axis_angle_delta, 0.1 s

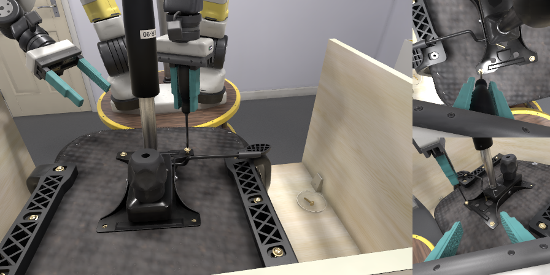R 434 -173 369, 47 68 -57, 82 -57 0, 74. L 498 44 353, 6 -4 -100, -47 -88 1, 27. Camera 1071 21 645, -82 10 -56, 13 99 -2

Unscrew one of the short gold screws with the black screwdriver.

right position: 0.0 0.0 0.0
left position: -0.1 -0.1 0.0; rotation: 0.07 -0.04 -1.00 26.6; gripper: 0.0
